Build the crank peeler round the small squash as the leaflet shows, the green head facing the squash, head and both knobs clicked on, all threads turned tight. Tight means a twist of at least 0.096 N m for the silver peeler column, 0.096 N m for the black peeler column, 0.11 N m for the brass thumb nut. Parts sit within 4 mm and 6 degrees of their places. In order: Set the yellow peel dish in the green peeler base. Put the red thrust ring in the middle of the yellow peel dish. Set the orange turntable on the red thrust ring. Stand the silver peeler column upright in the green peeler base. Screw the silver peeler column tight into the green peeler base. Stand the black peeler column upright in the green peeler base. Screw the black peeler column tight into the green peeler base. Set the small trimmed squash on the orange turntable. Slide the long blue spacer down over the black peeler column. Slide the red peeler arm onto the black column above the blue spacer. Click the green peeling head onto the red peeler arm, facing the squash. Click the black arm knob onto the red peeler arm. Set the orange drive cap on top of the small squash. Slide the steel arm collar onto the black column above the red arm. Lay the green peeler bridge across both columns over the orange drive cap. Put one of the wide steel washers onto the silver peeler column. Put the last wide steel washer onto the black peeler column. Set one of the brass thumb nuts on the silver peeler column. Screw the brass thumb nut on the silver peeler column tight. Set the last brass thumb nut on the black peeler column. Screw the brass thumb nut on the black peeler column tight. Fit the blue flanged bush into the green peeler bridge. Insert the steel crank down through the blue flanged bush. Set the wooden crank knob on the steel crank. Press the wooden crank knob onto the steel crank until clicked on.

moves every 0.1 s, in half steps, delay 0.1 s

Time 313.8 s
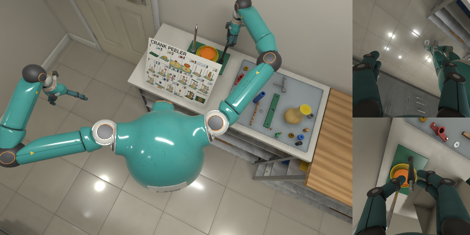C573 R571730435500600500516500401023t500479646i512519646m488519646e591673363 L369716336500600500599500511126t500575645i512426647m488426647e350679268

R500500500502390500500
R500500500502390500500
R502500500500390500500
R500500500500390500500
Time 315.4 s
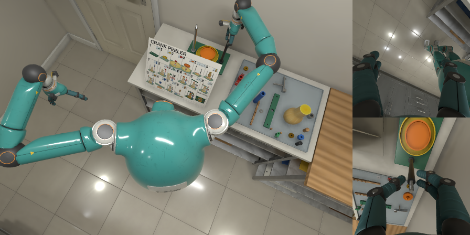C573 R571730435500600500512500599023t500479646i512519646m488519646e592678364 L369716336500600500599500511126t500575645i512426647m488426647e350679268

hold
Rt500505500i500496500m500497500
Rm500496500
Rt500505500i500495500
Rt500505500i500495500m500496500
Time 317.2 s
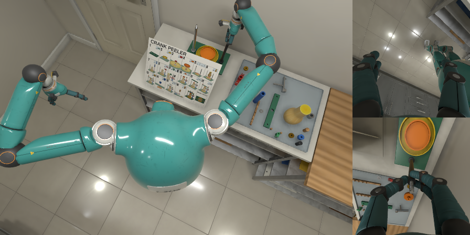C573 R570730435500600500519500598003t500487644i512505645m488509646e592678364 L369716336500600500599500511126t500575645i512426647m488426647e350679268

R502498500500604500500t500521489i500485493m500483492
R502498500498610500500t500524487i500483491m500481490
R502500500498610500500t500526485i500481490m500478489
R502500500500610500500
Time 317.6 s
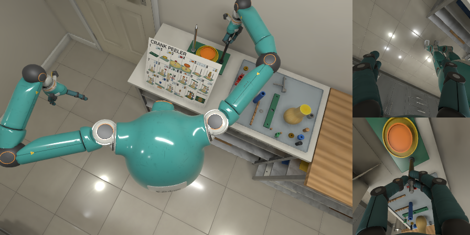C573 R570730435500600499582500557002t500487644i512504645m488508646e592677364 L369716336500600500599500511126t500575645i512426647m488426647e350679268

R502498498500610500500i500482491m500479489e498488496
R502498498500610500500i500483491
R500498498498610500500
R500498498498610500500
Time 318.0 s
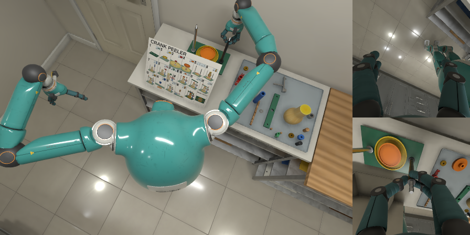C573 R571730435500600500598500479002t500487644i512504645m488508645e591675363 L369716337500600500599500511126t500575645i512426647m488426647e350679268

R500498498500610500500
R500498498500610500500
R500498498500610502500e498488498
R500500498498610502500
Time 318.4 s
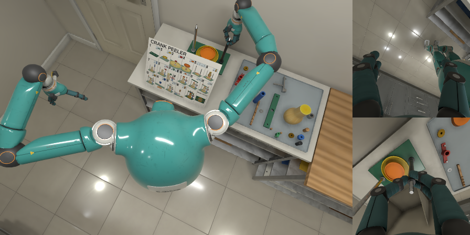C573 R571730435500600500551500414002t500487644i512503645m488508645e591674363 L369716336500600500599500511126t500575645i512426647m488426647e350679268

R498498498498610500500
R498498498500610500500
R498500498500608500500
R498498500500610500500e494488498
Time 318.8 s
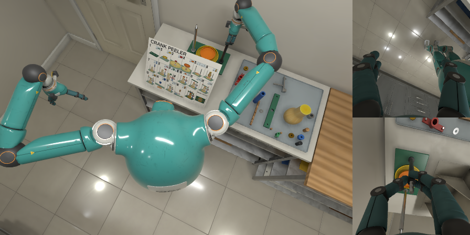C573 R571730435500600501472500404002t500487644i512503645m488508645e591672362 L369716337500600500599500511126t500575645i512426647m488426647e350679268

R498498500498610500500
R498500500498610500500t500524487i500486493m500480490
R498500500500610500500t500523487i500484491m500482491
R498498500500604500500t500525486i500483490m500480490
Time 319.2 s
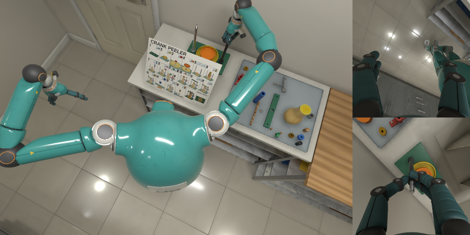C573 R571730435500600500406500465001t500487644i512502645m488508646e590670362 L369716336500600500599500511126t500575645i512426647m488426647e350679268

R498498500500580500500e496490498
R498498502500552500500i500486492m500478489
R498498502500540500500t500525486
R498498502500538500500i500486491m500479489
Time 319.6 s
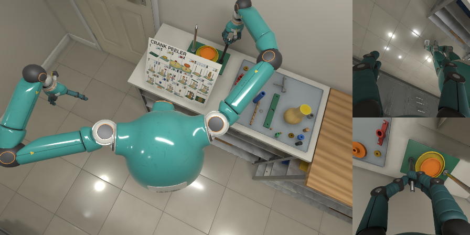C573 R571731435500600500400500507000t500488644i512499644m488509646e589669362 L369716336500600500599500511126t500575645i512426647m488426647e350679268

R498498502500536500500
R498500500500498500500
hold
Ri500488493m500478489
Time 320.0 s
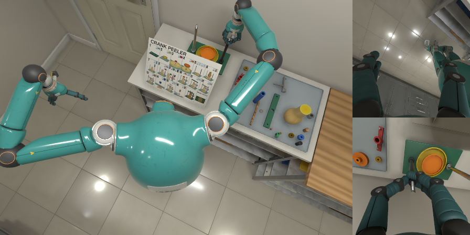C573 R571731434500600501402500517000t500489644i512498643m488509646e589669362 L369716336500600500599500511126t500575645i512426647m488426647e350679268

hold
hold
R498500502500504500500
R498500502500508500500
R498500500498510500500
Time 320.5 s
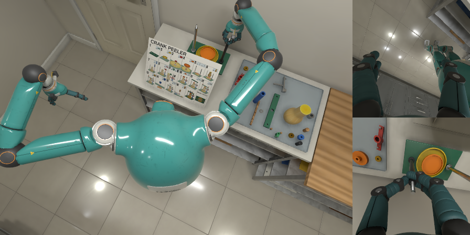C573 R571731434500600501402500520000t500489644i512498643m488509646e589669362 L369716336500600500599500511126t500575645i512426647m488426647e350679268

R498500500498510500500
R498500502500508500500
R500500500500498500500
hold
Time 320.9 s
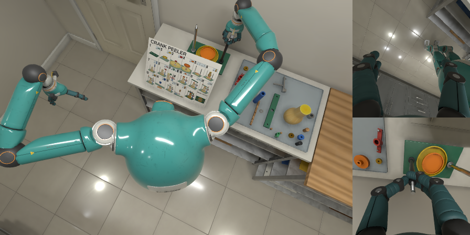C573 R571731434501600501403500525000t500489644i512498643m488510646e589669362 L369716336500600500599500511126t500575645i512426647m488426647e350679268

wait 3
Rt500520490i500491495m500482492
Rt500508497i500496498m500493497
Rt500499500i500501500m500501500
Rt500498500i500502500m500502500
Rt500497500i500503500m500502500
